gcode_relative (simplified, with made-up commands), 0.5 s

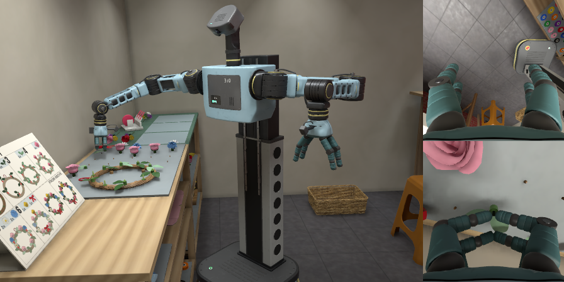R 425 -588 46, 9 -5 -99, 39 92 -1, 3, tips 19 -9 109, 19 10 109, -19 6 108, -19 -6 107. L 202 499 159, 0 0 -100, 0 -100 0, 112, tips 19 66 131, 19 -66 131, -19 -66 131, -19 66 131. Base. Camera 1160 1072 513, -65 -72 -25, -74 68 -5

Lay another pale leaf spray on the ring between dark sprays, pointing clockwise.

T1 G91 G1 X22.5 Y140.6 Z18.5 A-0.1 B-0.3 C16.5 S0.0
T2 G91 G1 X-0.2 Y0.3 Z-0.1
